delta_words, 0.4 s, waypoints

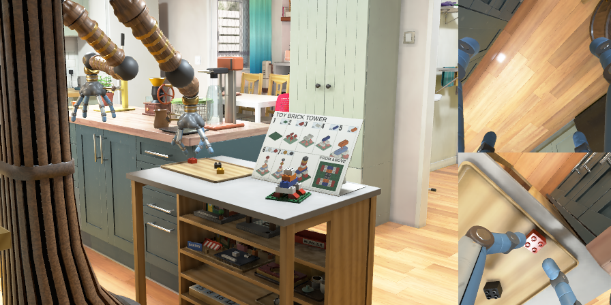R -175 467 2474, 0 100 0, 77 0 64, 41, tips 0 -31 178, 145 0 158, 0 30 179, -146 0 158. L -685 342 2753, 0 100 0, 64 0 -77, 195, tips 0 110 179, 110 0 179, 0 -110 179, -110 0 179. Base. Camera 529, 0 19 98, 100 0 0

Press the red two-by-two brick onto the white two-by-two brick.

R right 2 down 5 near 1 ccw 1 open 1t500500500i500500500m500500500r501500501 L right 0 tipaway 0 B500500500
